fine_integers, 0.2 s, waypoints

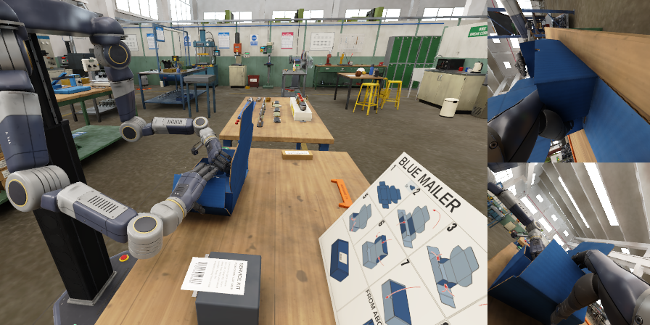R 499 -138 905, 33 77 -55, 4 57 82, 96, tips 14 -13 123, 21 106 124, 4 106 126, -13 107 122, -28 103 103. L 531 128 839, 80 -8 -60, 10 99 0, 0, tips 11 -41 123, 17 -54 125, 2 -52 126, -13 -53 120, -29 -52 109. Base. Camera 681 -725 1262, -11 91 -41, 99 11 0
49912,-13751,90469,2686,25311,13127,9600,1448,-1290,12258,2081,10555,12391,396,10590,12557,-1274,10699,12167,-2754,10346,10271,53102,12789,83867,1121,22106,-540,0,1094,-4132,12260,1675,-5354,12501,181,-5235,12596,-1254,-5298,12019,-2894,-5169,10940,0,0,0

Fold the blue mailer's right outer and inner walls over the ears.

50187,-10895,92388,2721,25154,13447,9600,1518,-1260,12254,2077,10569,12387,391,10604,12556,-1263,10719,12194,-2786,10469,10184,53207,12856,83176,1039,21837,-573,0,1930,-6945,10865,1972,-3590,11724,492,-4070,11940,-1238,-5212,11989,-2698,-5010,10919,81,45,5
